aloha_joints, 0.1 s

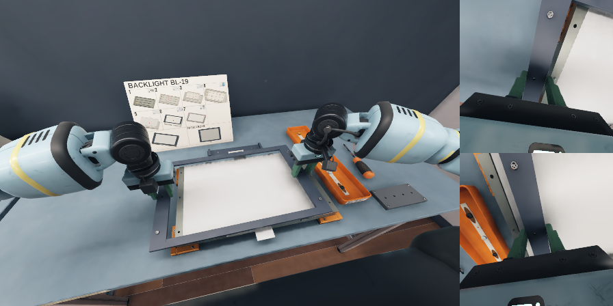R joints 106 62 -86 112 -94 88 49, 461 -314 75, 1 1 -100, -2 100 1, 38. L joints 109 37 -89 110 85 -89 74, 458 144 76, 1 0 -100, 2 -100 0, 38. Torso joints 431. Base. Head -10 45. Camera 181 -14 494, 70 -13 -70, -18 -98 0
[1.897, 0.652, -1.555, 1.925, 1.482, -1.553, 1.290, 0.34, 1.851, 1.079, -1.499, 1.951, -1.649, 1.537, 0.847, 0.34, 0.431, 0.000, 0.000, 0.000, -0.178, 0.780]

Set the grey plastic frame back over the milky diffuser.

[1.890, 0.608, -1.556, 1.904, 1.479, -1.558, 1.303, 0.00, 1.842, 1.115, -1.498, 1.941, -1.657, 1.531, 0.817, 0.00, 0.431, 0.000, 0.000, 0.000, -0.178, 0.780]
